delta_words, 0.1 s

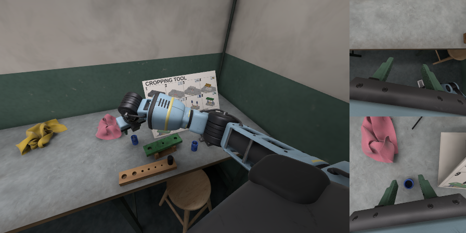R -204 451 458, -25 90 35, 80 0 59, 50. L -469 400 44, -5 89 46, 99 0 10, 68. Base. Head -32 39. Camera 546, 0 63 78, 100 0 0

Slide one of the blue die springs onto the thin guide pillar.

R left 6 down 13 tipaway 0 L right 1 B500500500
